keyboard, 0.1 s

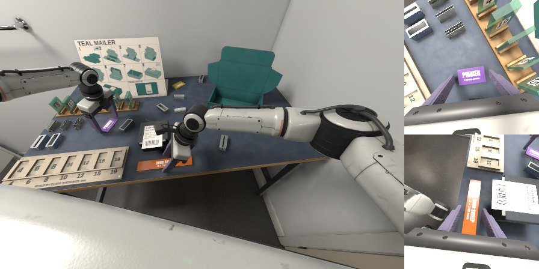R -141 484 241, -50 87 -7, -13 0 99, 61. L -461 483 451, -25 97 6, 23 1 97, 104. Base. Head 12 52. Camera 511, 0 79 61, 100 0 0

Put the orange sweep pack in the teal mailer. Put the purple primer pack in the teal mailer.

R> f1 L> a1 f2
